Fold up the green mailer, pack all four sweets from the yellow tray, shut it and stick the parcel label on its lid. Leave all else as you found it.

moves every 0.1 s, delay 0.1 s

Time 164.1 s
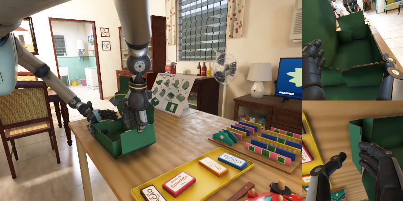C515 R490562405498599514441487580026t500477645i523521647m500521647r477521647e501462334 L443583459568511427428532438126t500573645i523428647m500429647r477429647e339516515

R492521548491501485500e495503592 Lr500512504
R495531539494501488500e489513577 Lt500499501
R498537525497501493500e491520549
R500539512 Lr500511504
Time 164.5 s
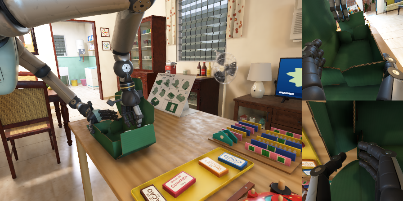C515 R487572425517598501442510581026t500477645i523521647m500521647r477521647e498466367 L442583459568510427428532438126t500573645i523428647m500429647r477429647e339516515

R502535503
R503526500
R504516496 Lr500512503
R506506492
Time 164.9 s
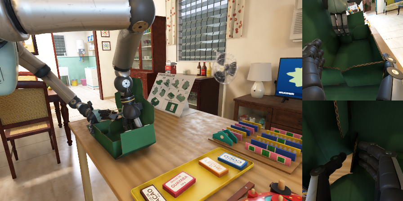C515 R488586427518598500442510581026t500477645i523521647m500521647r477521647e498474370 L442583459568510427428532438126t500573645i523428647m500429647r477428647e338516515

R507501490
R507500490
R506500492 Lr500510503
R505500495 Lt500498500
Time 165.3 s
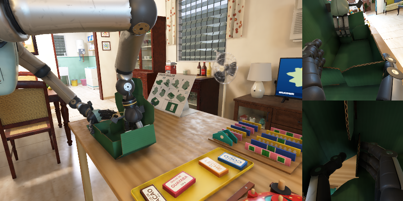C515 R490586423518598501443510581027t500477645i523523647m500522647r477521647e499474366 L442583459568510427428532438126t500574645i523428647m500429647r477429647e339516515

R502499498m500499500
R500494500i500497499m500498500
R497481501i500496499e498485503
R495468500
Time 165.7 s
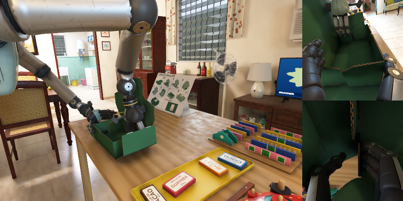C515 R491584423518598501442510581027t500477645i523523647m500522647r477522647e499471366 L443583459568510427428532438126t500573645i523428647m500429647r477429647e339516515

R494461496i500496499 Lr500510504
R495463492i500499500e498474492 Lt500499501r500509504
R497477494i500501501e497480497
R499492498
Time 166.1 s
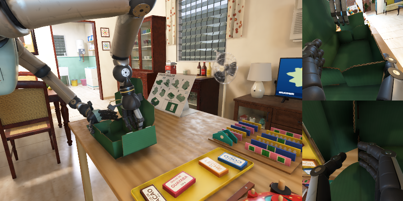C515 R488569421519598501442510581026t500477645i523519646m500521647r477521647e499461363 L442583459568510427428532438126t500573645i523428647m500429647r477427647e339516515

Ri500501500
Lr500512503
hold
Lr500512503
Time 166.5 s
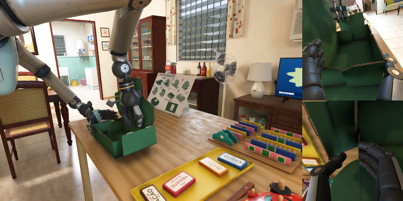C515 R488568421518598501442510581026t500477645i523521646m500521647r477521647e499460363 L442583459568510427428532438126t500574645i523428647m500429647r477428646e339516515

R503494489502500504500t500501500i500499500m500499500r500499500 Lt500497501
R508483472507499512500
R513480457511498518500
R515489449512498519500
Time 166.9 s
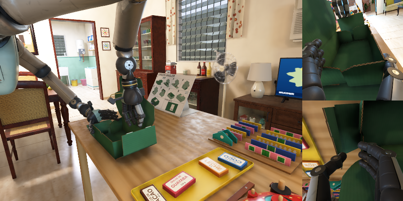C515 R491563411504599510441494580024t500478645i523520646m500520647r477521647e501460339 L442583459567510427428532438126t500573645i523428647m500429647r477429646e339516515

R515502450513499518500e489519408
R512515458513499517500e484523428 Lt500498501
R507528468513499515500
R500542482513500513500e489535468
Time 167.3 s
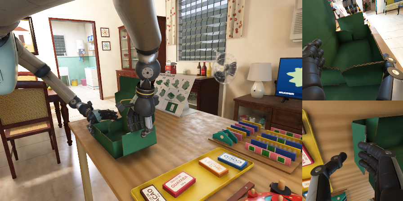C515 R495569393479593529444464575024t500478645i523520646m500520647r477520647e495470306 L442583459568511427428532438126t500573645i523428647m500429647r477429646e339516515

R496549492513500511500
R495546498511500508500
R495539503509500506500
R495532505507501505500 Lr500510504
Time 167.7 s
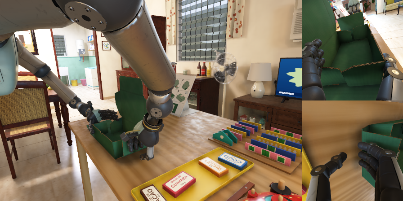C515 R493588391467584544450445567024t500478645i523520646m500520647r477520647e494483303 L442583459567511427428532438126t500573645i523428647m500429647r477429646e339516515

R494522507505501503500
R493509508503500502500
R492498510502500501500
R491490513502500501500 Lr500512504
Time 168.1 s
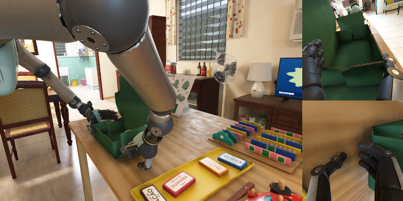C515 R490593395464580549453440564024t500478645i523520646m500520647r477520647e494486305 L442583459568511427428532438126t500573645i523428647m500429647r477427646e339516515

R490487514502500501500
R489486515502500502500
R489487515503500503500
R489490515505500504500
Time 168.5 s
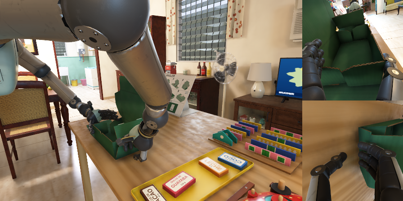C515 R486587401462577552455436562024t500478645i523520646m500520647r477520647e495486305 L442583459568511427428532438126t500573645i523428647m500429647r477428647e339516515

R489492514506500505500r500500499
R490494513507500505500e501503503 Lr500513504
R492496510506500504500
Ri500501500r500501500
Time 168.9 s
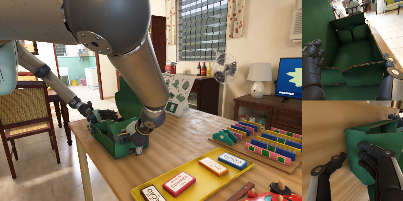C515 R482585407457569558459428556022t500478645i523518646m500518646r477519646e495487306 L442583459568511427428532438126t500573645i523428647m500429647r477428647e339516515

Ri500502501m500502500r500501501 Lt500498501
Ri500503501m500503500r500502501
hold
R499498502501500501500m500503501
R497494504503500503500i500504501m500503501r500503501
R496491506505500503500m500504501 Lr500513503
